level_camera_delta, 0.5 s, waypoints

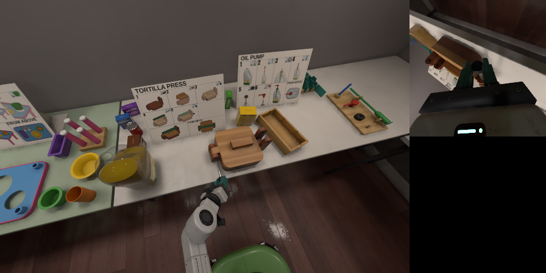R 75 624 124, 38 63 68, -74 65 -18, 24. Base. Camera 680, 0 87 49, 100 0 0

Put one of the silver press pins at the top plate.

R499499506500500500476 B500500500
